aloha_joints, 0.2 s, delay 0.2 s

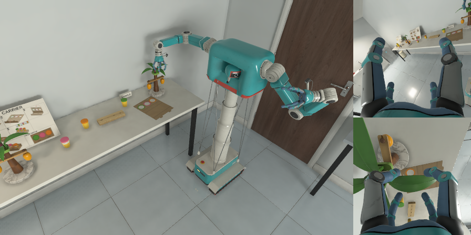R joints -25 83 20 97 92 -86 -49, 278 -613 284, 2 11 -99, 69 72 9, 66, tips 0 -40 123, 39 0 123, 0 39 123, -40 0 123. L joints -19 36 80 124 -48 95 -110, 188 468 522, 72 -69 -14, -66 -73 21, 126, tips 0 73 123, 73 0 123, 0 -73 123, -73 0 123. Torso joints 621. Base. Camera 1275 828 1163, -50 -59 -64, -78 63 2
[-0.332, 0.624, 1.397, 2.167, -0.836, 1.650, -1.919, 1.00, 0.000, 0.073, 0.123, 0.073, 0.000, 0.123, 0.000, -0.073, 0.123, -0.073, 0.000, 0.123, -0.431, 1.456, 0.351, 1.687, 1.597, -1.506, -0.861, 0.52, 0.000, -0.040, 0.123, 0.039, 0.000, 0.123, 0.000, 0.039, 0.123, -0.040, 0.000, 0.123, 0.621, 0.000, 0.000, 0.000]

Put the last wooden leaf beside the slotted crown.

[-0.333, 0.623, 1.399, 2.167, -0.835, 1.651, -1.920, 1.00, 0.000, 0.073, 0.123, 0.073, 0.000, 0.123, 0.000, -0.073, 0.123, -0.073, 0.000, 0.123, -0.554, 1.456, 0.596, 1.808, 1.643, -1.629, -0.778, 0.75, 0.000, -0.057, 0.123, 0.057, 0.000, 0.123, 0.000, 0.057, 0.123, -0.057, 0.000, 0.123, 0.621, 0.000, 0.000, 0.000]
